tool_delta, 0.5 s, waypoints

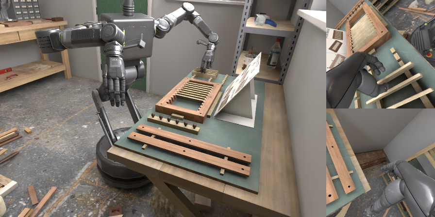R -140 346 735, 0 100 0, 20 0 -98, 96, tips 15 -12 123, 21 106 124, 4 106 125, -13 107 122, -28 104 102. L 318 481 1513, 2 100 6, 40 -7 91, 28, tips 15 -25 125, 24 -69 126, 6 -68 125, -10 -40 66, -21 -39 60. Base. Camera 1333, 2 47 88, 100 -5 0

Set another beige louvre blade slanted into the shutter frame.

R500501500500500500500 L501497500500500500501t500501499i500500500m500499500r500500500l500500500 B500500500
